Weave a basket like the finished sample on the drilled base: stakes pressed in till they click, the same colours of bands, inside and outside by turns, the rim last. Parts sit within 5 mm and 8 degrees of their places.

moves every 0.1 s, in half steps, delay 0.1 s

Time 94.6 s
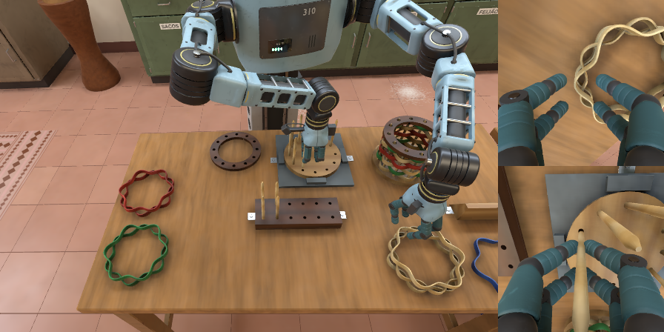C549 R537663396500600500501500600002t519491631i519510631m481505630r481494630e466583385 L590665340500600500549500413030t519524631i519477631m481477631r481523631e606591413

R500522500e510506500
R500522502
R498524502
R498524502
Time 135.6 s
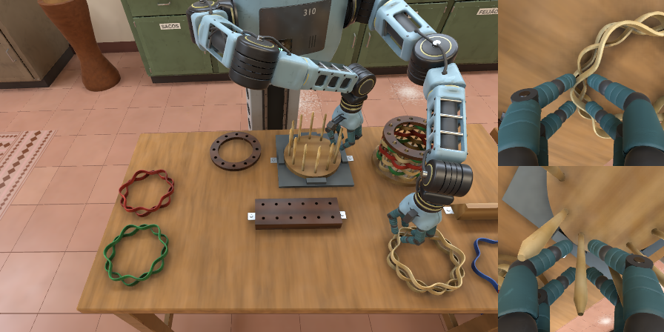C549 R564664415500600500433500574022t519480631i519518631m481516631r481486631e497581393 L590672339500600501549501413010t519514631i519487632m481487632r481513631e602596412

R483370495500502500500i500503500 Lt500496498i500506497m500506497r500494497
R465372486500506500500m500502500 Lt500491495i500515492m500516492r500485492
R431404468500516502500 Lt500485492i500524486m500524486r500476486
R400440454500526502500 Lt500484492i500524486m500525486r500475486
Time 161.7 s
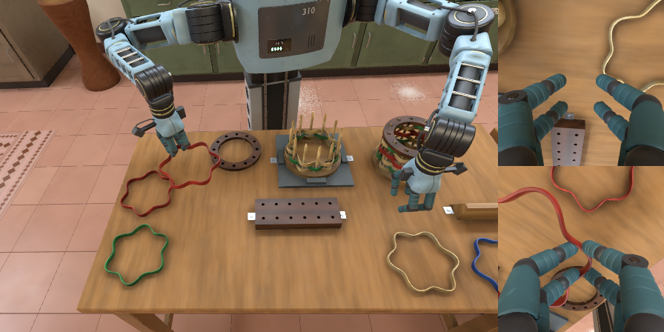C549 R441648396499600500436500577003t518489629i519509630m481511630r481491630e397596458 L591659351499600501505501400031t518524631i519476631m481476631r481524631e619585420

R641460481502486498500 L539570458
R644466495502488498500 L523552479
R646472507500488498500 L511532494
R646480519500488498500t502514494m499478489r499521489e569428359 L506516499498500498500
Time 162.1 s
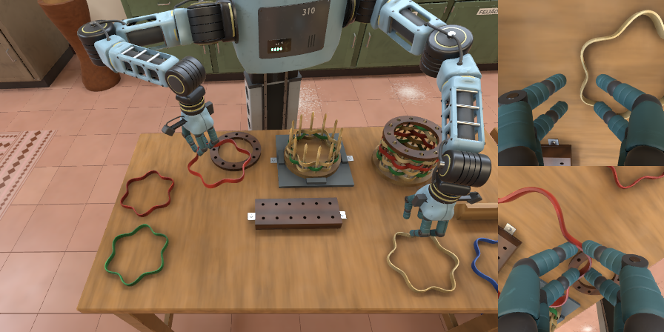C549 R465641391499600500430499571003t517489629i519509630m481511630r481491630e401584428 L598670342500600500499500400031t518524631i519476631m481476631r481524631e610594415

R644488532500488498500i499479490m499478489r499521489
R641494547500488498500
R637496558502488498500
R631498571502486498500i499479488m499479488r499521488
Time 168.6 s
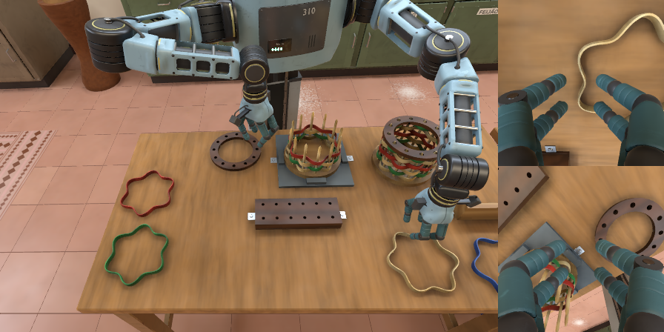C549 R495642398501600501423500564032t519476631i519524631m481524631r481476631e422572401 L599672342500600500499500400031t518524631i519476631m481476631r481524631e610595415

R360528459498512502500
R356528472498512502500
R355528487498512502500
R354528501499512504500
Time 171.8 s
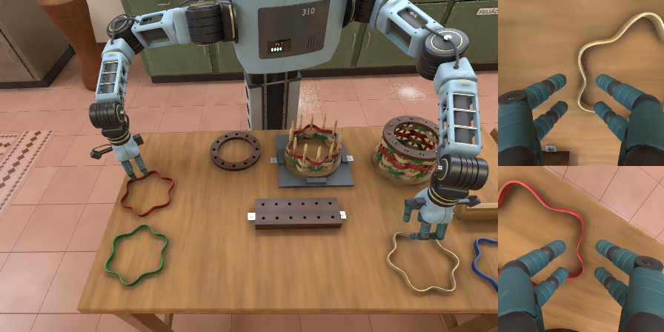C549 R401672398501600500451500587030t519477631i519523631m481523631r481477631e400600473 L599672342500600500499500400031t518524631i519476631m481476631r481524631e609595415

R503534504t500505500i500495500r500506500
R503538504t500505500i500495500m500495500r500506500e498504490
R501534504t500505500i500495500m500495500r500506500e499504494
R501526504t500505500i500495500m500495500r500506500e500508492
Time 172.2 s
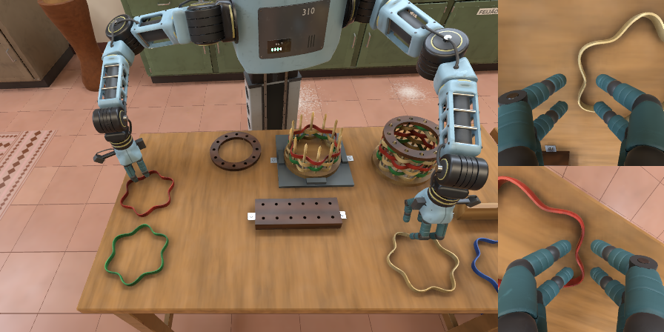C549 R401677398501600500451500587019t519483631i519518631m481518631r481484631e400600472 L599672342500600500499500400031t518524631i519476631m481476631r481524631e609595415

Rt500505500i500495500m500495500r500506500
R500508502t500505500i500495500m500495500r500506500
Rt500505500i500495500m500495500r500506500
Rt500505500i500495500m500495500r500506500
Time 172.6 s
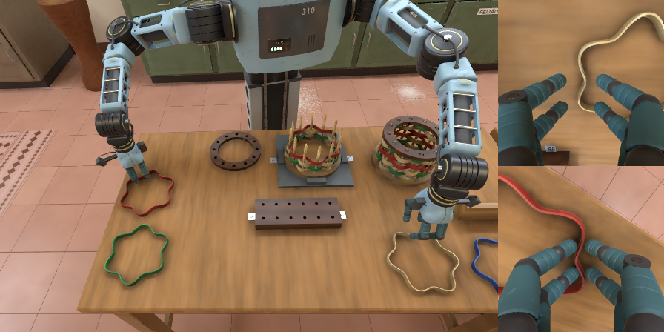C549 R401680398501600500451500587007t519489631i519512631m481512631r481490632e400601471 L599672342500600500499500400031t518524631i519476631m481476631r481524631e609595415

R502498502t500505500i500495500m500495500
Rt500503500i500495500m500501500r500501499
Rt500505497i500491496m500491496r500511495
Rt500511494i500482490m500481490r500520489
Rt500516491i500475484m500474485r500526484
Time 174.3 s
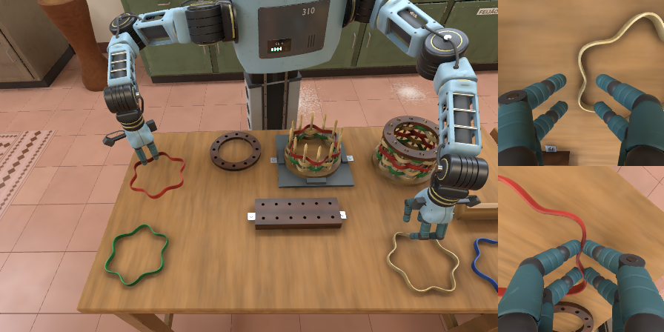C549 R419659401500600499445500583000t519493630i519507631m481509630r481495631e401599476 L599672342500600500499500400031t518524631i519476631m481476631r481524631e609595415

R627440484502482500500e477492419
R626440464502482498500 L500500502
R626442454500482498500
R630446453500484498500
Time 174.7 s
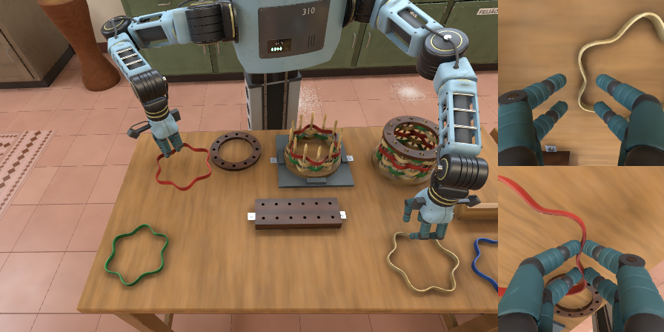C549 R438650397499600500437500578000t519493630i519507631m481509630r481495631e397597462 L598672342500600500499500400031t518524631i519476631m481476631r481524631e609595415

R633450461500484498500
R639452472500486498500
R642456485500488498500
R644464499500488498500
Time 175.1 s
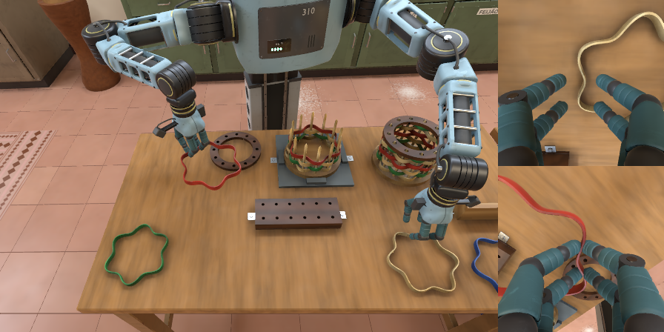C549 R459643391499600500431500572000t519493630i519507631m481509630r481495631e398588437 L598672342500600500499500400031t518524631i519476631m481476631r481524631e609595415

R647472511502488498500e564426352
R647482525502488498500e579426359
R646490538502488498500
R640494551500488498500
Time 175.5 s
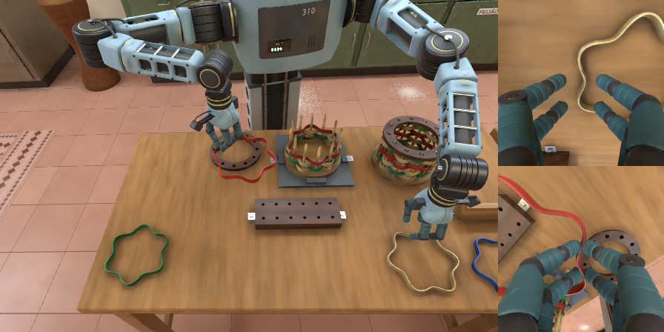C549 R479639392499600500427499568000t519493630i519507631m481509630r481495631e405579420 L599672342500600500499500400031t518524631i519476631m481476631r481524631e610595415

R636498564500488498500
R631498577499486496500
R623500589501486496500e633460416
R614500599502484498500e637464427
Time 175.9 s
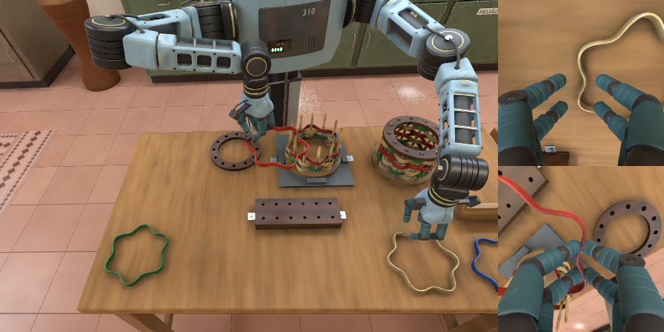C549 R502639403499600499422500562000t519493630i519507631m481509630r481495631e428569398 L599672342500600500499500400031t518524631i519476631m481476631r481524631e610595415

R607500604502482498500e648468442
R606500596502482498500e648478454
R603502582502482498500e642486467
R582512558502486498500e612498479
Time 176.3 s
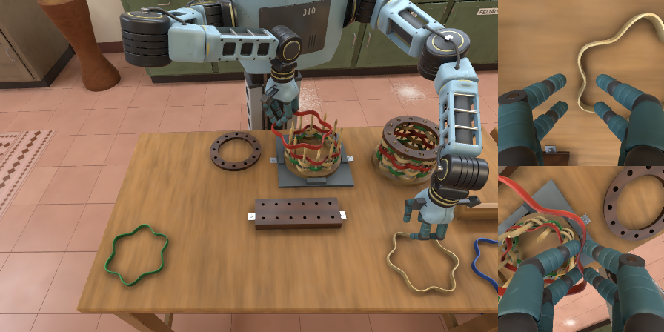C549 R517639416499600499417500556000t519493630i519507631m481509630r481495631e446565391 L599672342500600500499500400031t518524631i519476631m481476631r481524631e610595415

R558520536
R532520518
R514514508502498498500
hold
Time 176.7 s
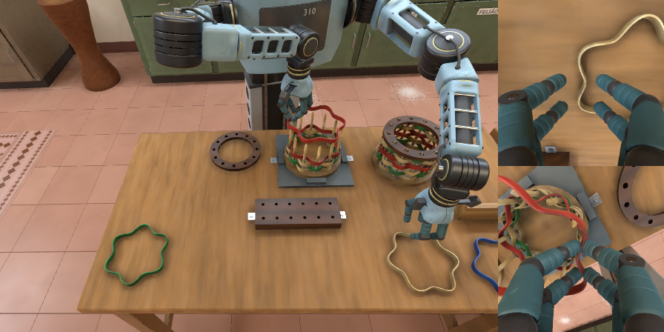C549 R526642421499600500414500552000t519493630i519507631m481509630r481495631e461565388 L599672342500600500499500400031t518524631i519476631m481476631r481524631e610595415

R501502504
hold
hold
hold
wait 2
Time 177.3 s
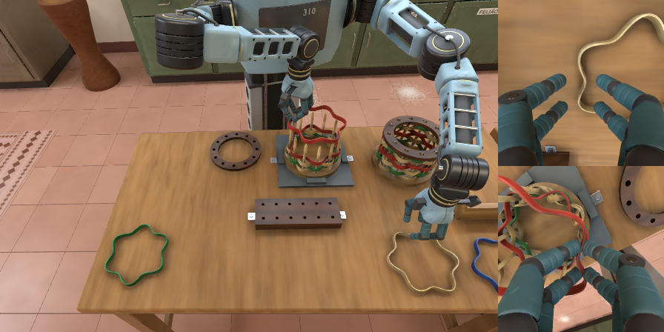C549 R526642422500600500414500551000t519493630i519507631m481509630r481495631e462565388 L599672342500600500499500400031t518524631i519476631m481476631r481524631e610595415

R496500501
hold
hold
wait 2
R502508500500498500500
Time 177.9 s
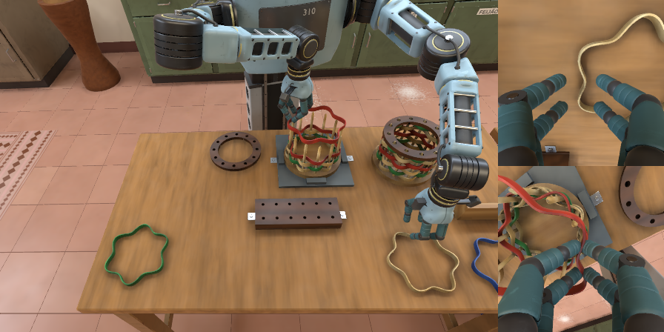C549 R526642422500600500414500551000t519493630i519507631m481509630r481495631e461565388 L599672342500600500499500400031t518524631i519476631m481476631r481524631e610595415

R504516499500494498500
R504524499
R502530500
R500540500
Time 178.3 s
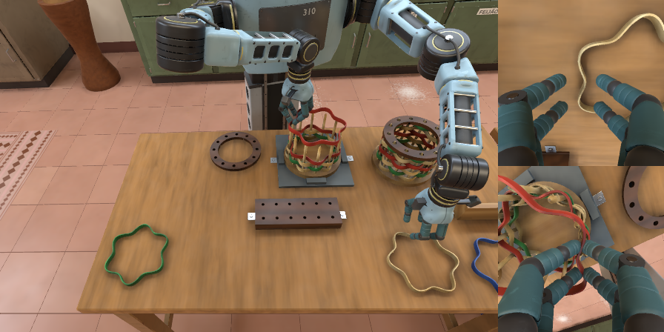C549 R527645421500600500413500549000t519493630i519507631m481509630r481495631e462566387 L599672342500600500499500400031t518524631i519476631m481476631r481524631e610595415

R498552502
R498558502
R498560502
R498552502
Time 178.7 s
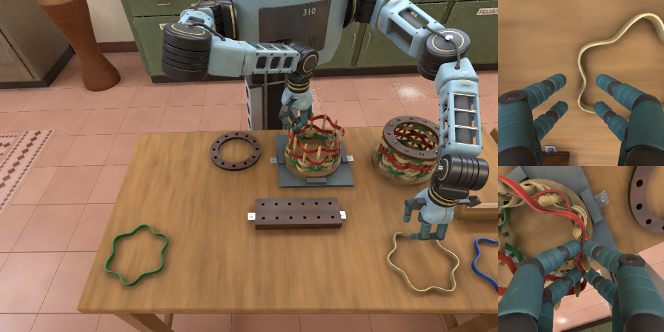C549 R527653421500600500413500549000t519493630i519507631m481509630r481495631e464570386 L599672342500600500499500400031t518524631i519476631m481476631r481524631e610595415

R498542502
R498526502
hold
hold
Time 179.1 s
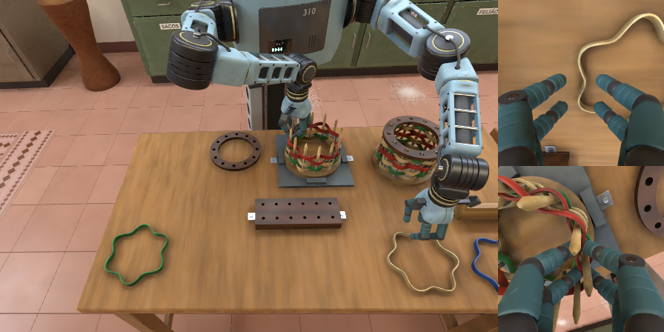C549 R527659421500600500413500549000t519493630i519507631m481509630r481495631e466574386 L599672342500600500499500400031t518524631i519476631m481476631r481524631e610595415

hold
hold
R498498502t499511495i501482490m501481490r501518490 L499510504t500495500i500505500m500505500r500496500
Rt500504498i500494497m500493497r500506497 L499524504
R498496502t500499500i500501500m500501500r500499500 L499536504t500495500m500505500r500496500
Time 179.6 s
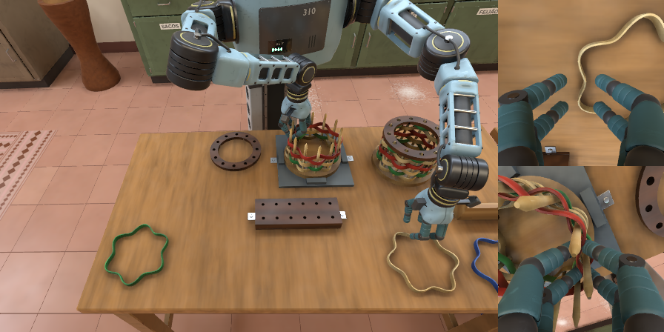C549 R527660421501600500413500549000t519493630i519508631m481509631r481494631e466574386 L599673342500600500499500400025t518521631i519479631m481479631r481521631e609596415

Rt500497500i500503500m500503500r500497500 L498540502t500495500i500504500m500505500r500496500
R498492500t500495500i500504500m500505500r500495500 L498536502t500495500i500504500m500505500r500496500
R498484502t500484500i500516500m500516500r500481499 L498526502t500495500i500504500m500505500r500496500
R498466502i500514500m500514500r500483499 L499516504t500495500i500504500m500505500r500496500
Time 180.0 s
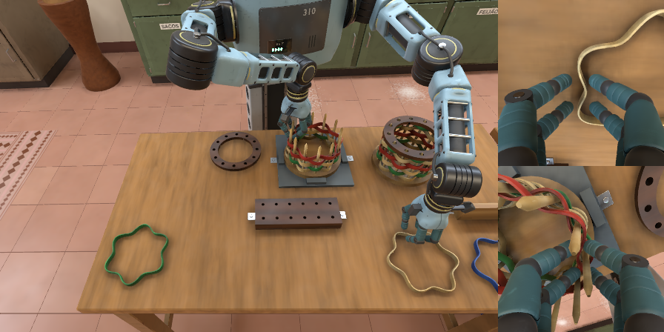C549 R527658421501600500413500549011t519486631i519514631m481516631r481488631e466574386 L599679342500600500499500400015t518515631i519483631m481484631r481517631e607599415

R500450502t500490500m500509500r500488500 Lt500495500i500504500m500505500r500496500
R498436502500500502500i500504500m500502500 Lt500495500i500504500m500505500r500496500
R494428499e478460510 Lt500495500i500504500m500505500r500496500
R473422485500508502500 Lt500495500i500504500m500505500r500496500
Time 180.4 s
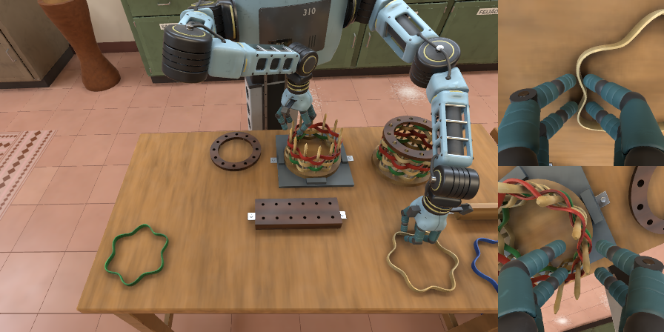C549 R527651421500600500413500549031t519476631i519524631m481524631r481476631e464571386 L599680342500600500499500400006t518510631i519487631m481489631r481513631e606600415

R449424465500516500500 Lt500495500i500504500m500505500r500496500
R420444442500524500500 Lt500500499i500499500m500505500r500496500
R400468423500530500500 Lt500501500m500501500r500496501
R386488414500532502500 Lt500495498i500507497m500506497r500495498
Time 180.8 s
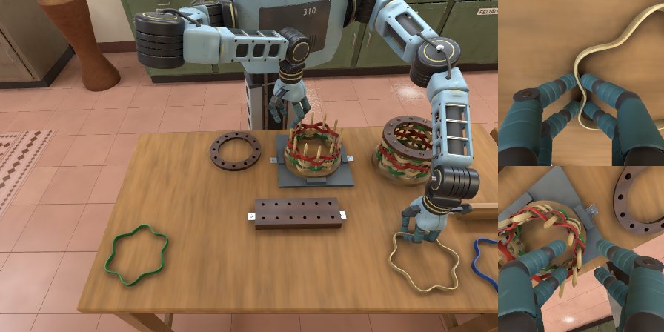C549 R519640415501600500417501556032t519476631i519524631m481524631r481476631e452565389 L599680342500600500499500400003t518508631i519488631m481493632r481510631e606600415

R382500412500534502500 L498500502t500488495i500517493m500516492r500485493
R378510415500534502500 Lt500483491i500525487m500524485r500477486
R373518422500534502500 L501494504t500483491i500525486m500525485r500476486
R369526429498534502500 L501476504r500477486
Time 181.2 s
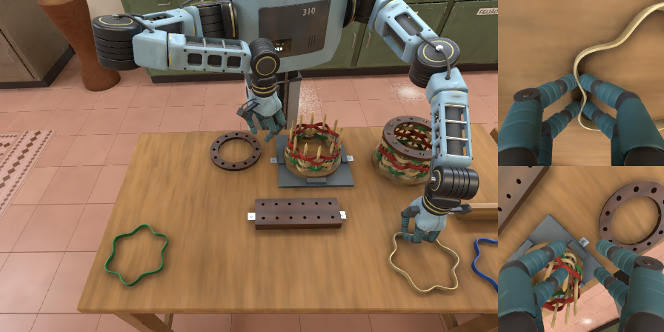C549 R498641399501600501430500572032t519476631i519524631m481524631r481476631e423571401 L599680342500600500499500400000t519505630i519490631m481494631r481508631e606600415

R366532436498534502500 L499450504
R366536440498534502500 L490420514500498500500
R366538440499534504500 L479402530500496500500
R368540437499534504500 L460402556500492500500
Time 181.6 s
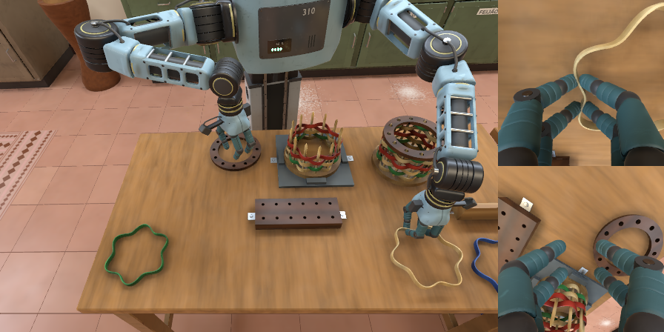C549 R480645390502600500442501582032t519476631i519524631m481524631r481476631e410578413 L598672342500600499500499400000t519505630i519490631m481494631r481508630e609596415

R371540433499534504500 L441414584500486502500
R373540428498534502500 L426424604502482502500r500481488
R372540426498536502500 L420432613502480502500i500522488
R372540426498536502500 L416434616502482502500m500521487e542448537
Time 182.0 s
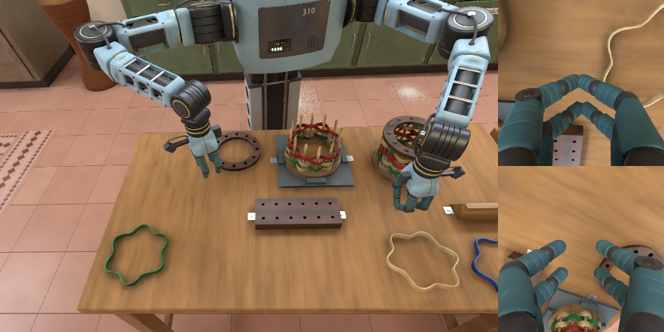C549 R461651379501600500458500591032t519476631i519524631m481524631r481476631e402584426 L589659354500600498507498400000t519502629i519492630m481497630r481506629e621586421

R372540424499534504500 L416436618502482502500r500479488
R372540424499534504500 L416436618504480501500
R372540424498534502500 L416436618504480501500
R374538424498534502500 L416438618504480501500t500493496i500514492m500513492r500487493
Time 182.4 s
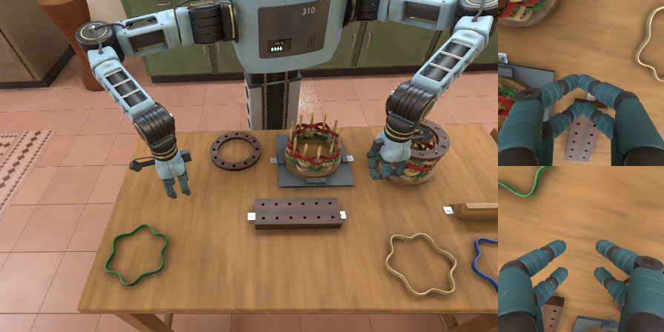C549 R439658365501600501478499598032t519476631i519524631m481524631r481476631e400586430 L574648374500600498518498402000t519502629i519492630m481497630r481507630e627576427

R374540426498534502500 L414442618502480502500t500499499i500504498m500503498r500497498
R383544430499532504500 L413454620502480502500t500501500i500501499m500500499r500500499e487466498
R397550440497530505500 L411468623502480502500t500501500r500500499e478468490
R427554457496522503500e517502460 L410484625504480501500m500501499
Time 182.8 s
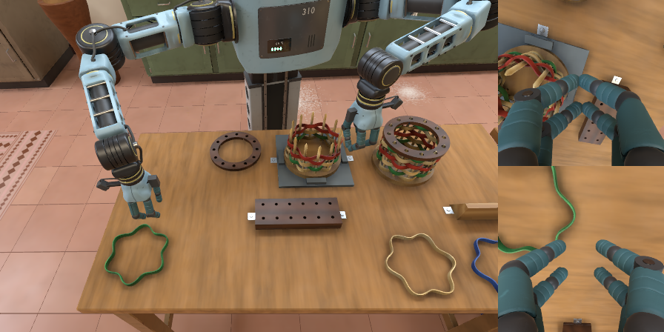C549 R420665354501600501495499600032t519476631i519524631m481524631r481476631e402587425 L560640392500600498529498404000t519505630i519491630m481495630r481509630e627571428

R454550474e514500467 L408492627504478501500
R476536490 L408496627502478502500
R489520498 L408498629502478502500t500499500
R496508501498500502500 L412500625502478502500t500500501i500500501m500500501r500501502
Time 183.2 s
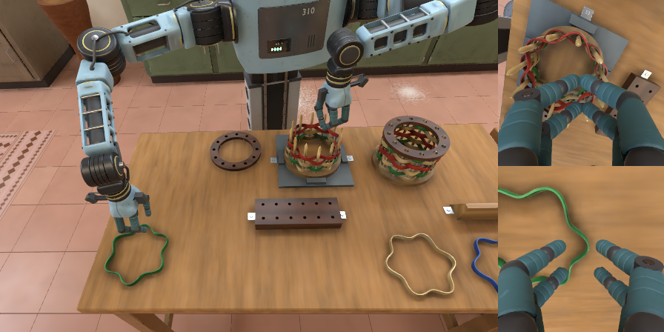C549 R415671351501600500501500600032t519476631i519524631m481524631r481476631e404587421 L547639409501600499538499408000t519505630i519491630m481495630r481509629e621568425

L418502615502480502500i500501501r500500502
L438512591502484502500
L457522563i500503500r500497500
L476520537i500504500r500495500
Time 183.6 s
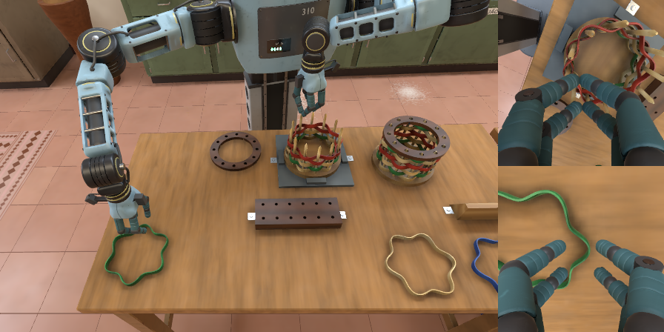C549 R414672351500600500501500600032t519476631i519524631m481524631r481476631e404587421 L535640425501600499548498412000t519506631i519491631m481494631r481509631e609565418

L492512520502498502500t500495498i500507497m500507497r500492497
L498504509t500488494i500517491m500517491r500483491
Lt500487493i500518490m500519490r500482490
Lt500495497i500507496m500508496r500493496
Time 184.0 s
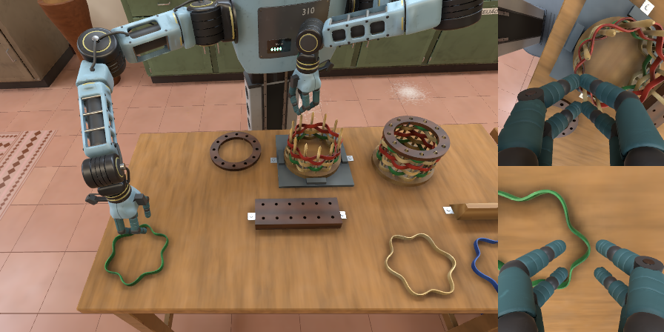C549 R414672350500600500501500600032t519476631i519524631m481524631r481476631e404587421 L533642428500600500549500413000t519504630i519493631m481495630r481506631e605565416

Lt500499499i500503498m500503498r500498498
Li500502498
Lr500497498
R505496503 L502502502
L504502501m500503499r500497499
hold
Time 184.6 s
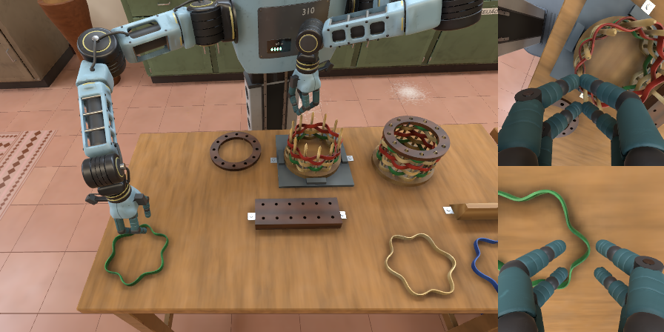C549 R414672351500600500501500600032t519476631i519524631m481524631r481476631e404587421 L533642428500600500549500413000t519505630i519492630m481495630r481508630e605566416

hold
hold
hold
L515498483500502500500t500501500i500502499m500501499r500499499
L531496460500506500500t500509501i500494501m500492501r500506500
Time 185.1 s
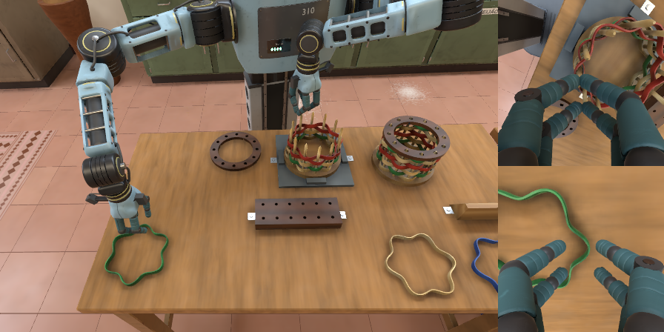C549 R415672351500600500501500600032t519476631i519524631m481524631r481476631e404587421 L533642428500600500549500413000t519505630i519492630m481495630r481508630e605566416

L554496429500510500500t500517501i500486501m500483501r500514501
L574494405500514500500t500518501i500483501m500481501r500516501
L585494388498518500500t500512500i500488500
L591494381498518498500m500493500
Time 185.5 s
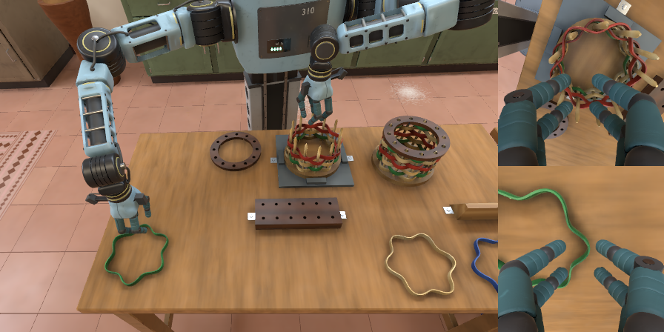C549 R415672351500600500501500600032t519476631i519524631m481524631r481476631e404587421 L541642417500600501544501410026t519522631i519479631m481480631r481521631e613567419

L593494377498520498500i500498500e554510537
L593494377498520498500
L594494374498520498500t500499500m500501500r500499500
L594496374498518498500i500501500
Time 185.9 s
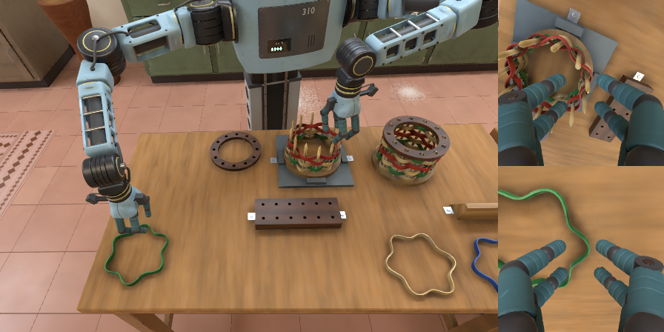C549 R415672351500600500501500600032t519476631i519524631m481524631r481476631e404587421 L555641397499600501534501406033t519525631i519475631m481475631r481525631e623570426

L595508376498518498500
L593522379498518498500
L590540381498518498500
L586554386498518498500
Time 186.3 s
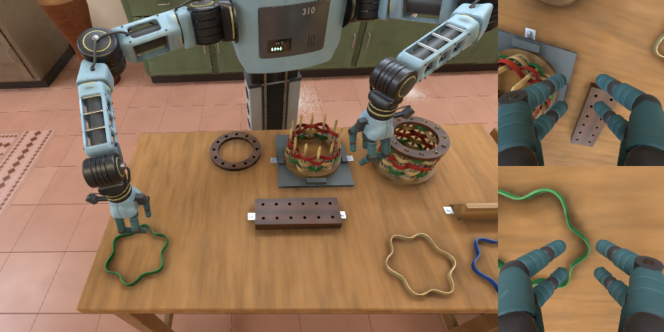C549 R415672351500600500501500600032t519476631i519524631m481524631r481476631e404587421 L571643375499600501523501403031t519524631i519476631m481476631r481524631e626574426

L583566389498518498500
L583572389496516499500
L581574391496516499500
L582576393496516499500
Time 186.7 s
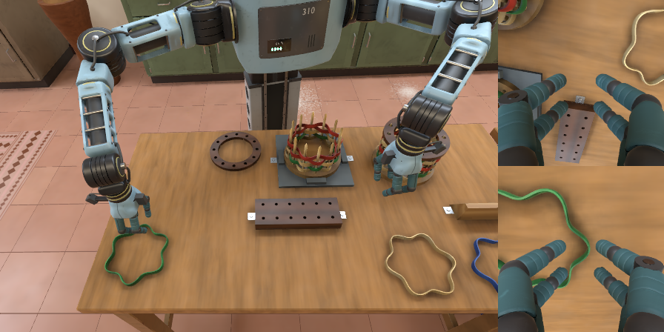C549 R415672351500600500501500600032t519476631i519524631m481524631r481476631e404587421 L582652359499600501515502401031t519524631i519476631m481476631r481524631e623580423

L575580400496516499500
L566582410496514499500
L547576436496510499500
L528564464
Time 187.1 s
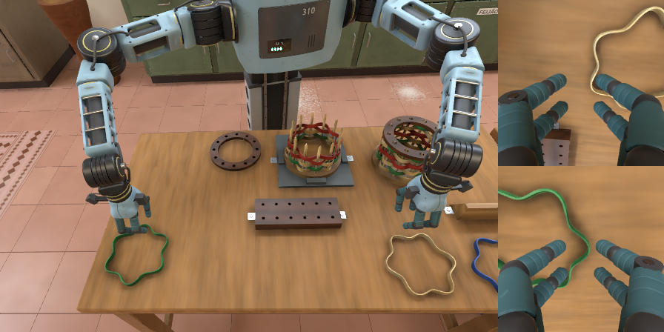C549 R415672351500600500501500600032t519476631i519524631m481524631r481476631e404587421 L593665344499600501507502400031t519524631i519476631m481476631r481524631e613589416

L513544485
hold
hold
hold
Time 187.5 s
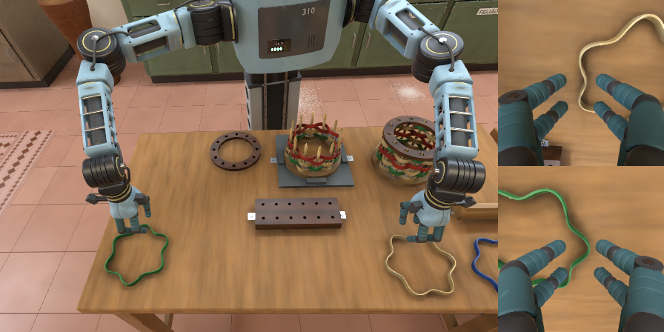C549 R415672351500600500501500600032t519476631i519524631m481524631r481476631e404587421 L596671340500600500505500400031t519524631i519476631m481476631r481524631e606595414

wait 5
L501498504
hold
hold
L501510504t500495500i500505500m500506500r500494500
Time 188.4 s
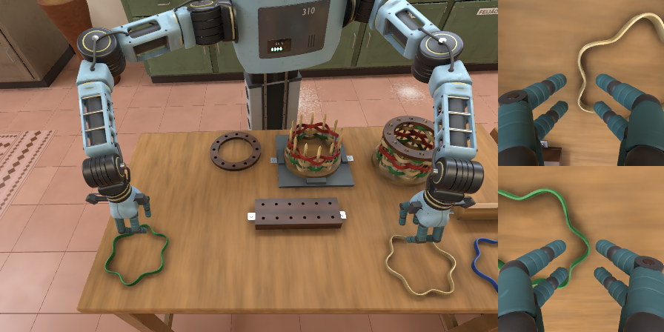C549 R415672351500600500501500600032t519476631i519524631m481524631r481476631e404587421 L595672340500600500505500400031t519524631i519476631m481476631r481524631e606596414

L501524504
L501536504t500495500i500505500m500506500r500494500
L503538504t500495500i500505500m500506500r500494500
L503534504t500495500i500505500m500506500r500494500
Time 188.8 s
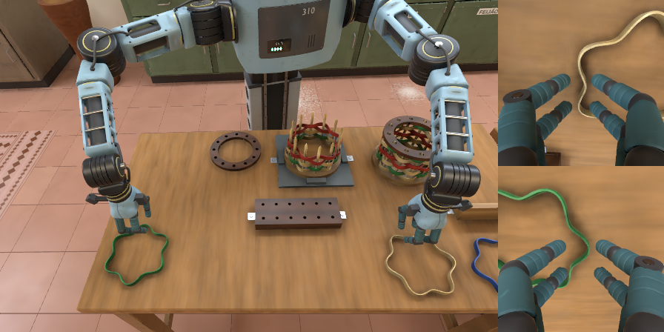C549 R415672351500600500501500600032t519476631i519524631m481524631r481476631e404587421 L595675340500600500505500400021t519519631i519481631m481482631r481518631e605597414

L501528504t500495500i500505500m500506500r500494500
L501518504t500495500i500505500m500506500r500494500
Lt500495500i500505500m500506500r500494500
Lt500495500i500505500m500506500r500494500
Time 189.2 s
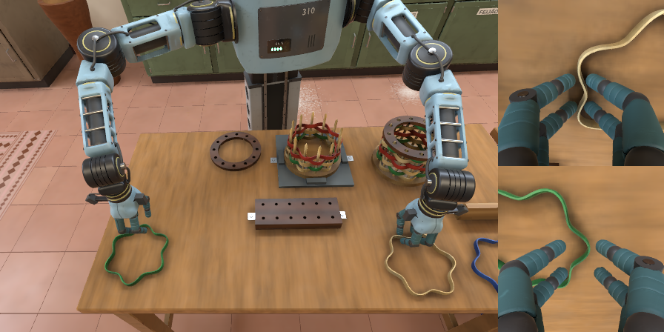C549 R415672351500600500501500600032t519476631i519524631m481524631r481476631e404587421 L596680340500600500505500400009t519512631i519487631m481489631r481511631e602601413

Lt500495500i500505500m500506500r500494500
Lt500495500i500505500m500501499r500499499
Lt500499500i500501500m500503499r500497499
Lt500494497i500510495m500513494r500487494
Lt500488493i500519489m500522488r500478488
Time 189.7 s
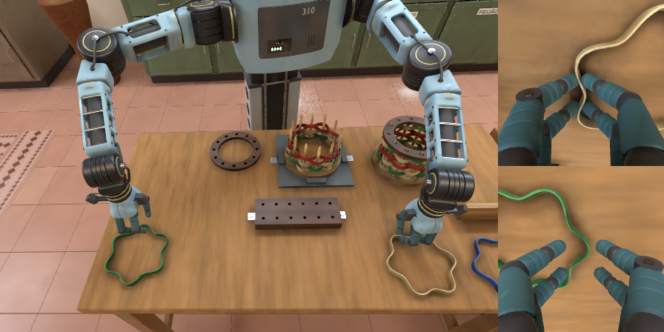C549 R415672351500600500501500600032t519476631i519524631m481524631r481476631e404587421 L595680340500600500505500400001t519508632i519490632m481491632r481509632e602601413

Lt500484491i500525485m500527484r500473484
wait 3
Lr500475485
hold
hold
L501476504
L501450506
